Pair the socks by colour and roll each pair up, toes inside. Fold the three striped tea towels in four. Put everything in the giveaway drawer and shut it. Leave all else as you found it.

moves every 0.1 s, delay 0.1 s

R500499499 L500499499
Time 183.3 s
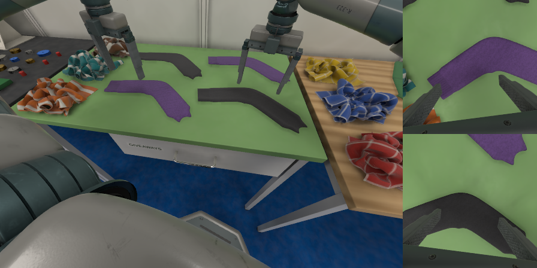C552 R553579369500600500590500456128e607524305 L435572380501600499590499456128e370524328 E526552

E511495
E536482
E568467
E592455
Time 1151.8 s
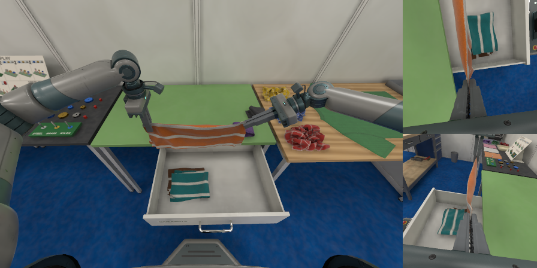C548 R546607363415553498497499600003e653558296 L449614361501600500503500400003e375562319 E500548

hold
hold
hold
R497503490 L497503489
R494507480 L494507479
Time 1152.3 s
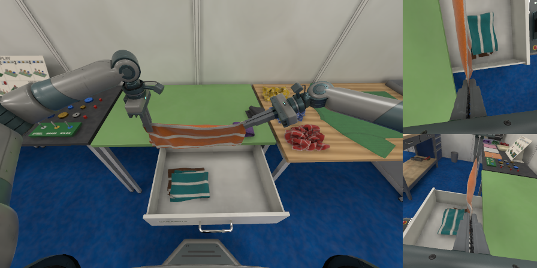C548 R546607363415553498497499600003e653558296 L449614361501600500503500400003e375562319 E500548

R493510472499500500500 L492510471
R492511468 L491511468
R492511468 L490512467
R492512468 L490512468
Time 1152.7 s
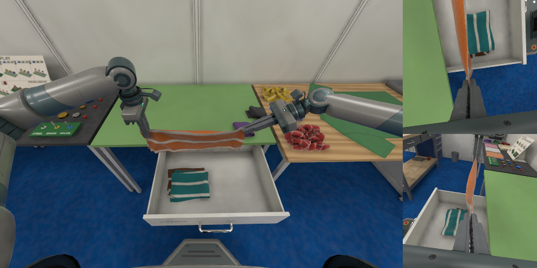C548 R544611355415553498497500600003e656559292 L447617352501600501503501400003e370564315 E500548

R493512468e506500489 L490512468
R493512468e506499489 L491512468499500501500
R493511468e506502488 L491511467
R492511468e505502490 L491511467
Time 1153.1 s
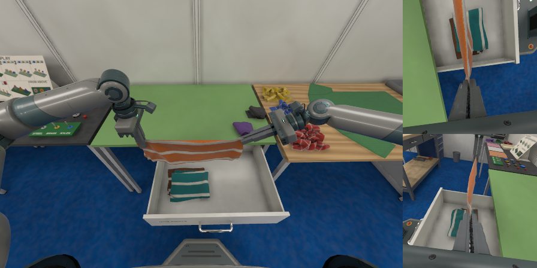C548 R542615345415553498497500600003e658560287 L444621342500600500503500400003e366566309 E500548

R492511468 L491512467
R492511468 L491512468
R493511468 L490511468
R493511469 L491511469
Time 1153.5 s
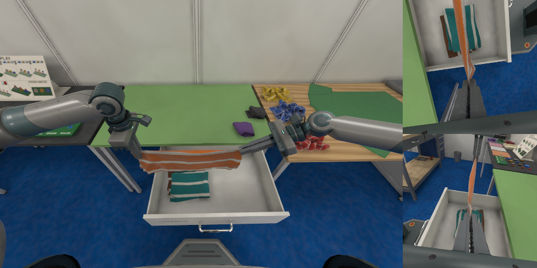C548 R539619335415553498497500600003e660560284 L441625332500600500503500400003e361568304 E500548

R495507477 L493508477
hold
hold
hold
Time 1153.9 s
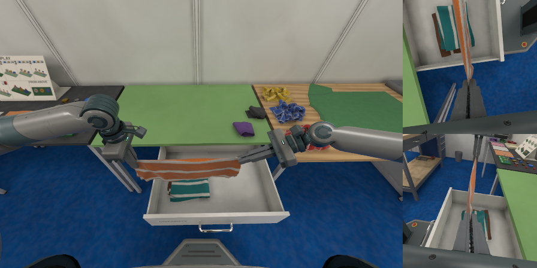C548 R538621329415553498497500600003e661561282 L439627326500600500503500400003e359569301 E500548

R500500499 L500499499
hold
hold
hold
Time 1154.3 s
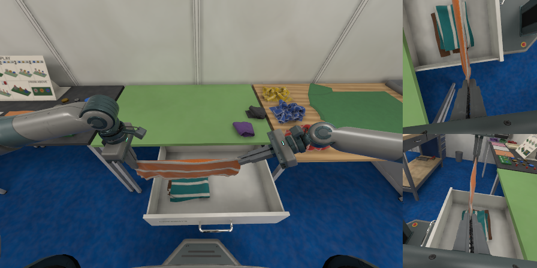C548 R538621329415553497497500600003e661561282 L439627326500600500503500400003e359569301 E500548

hold
hold
B505505500
B513513500
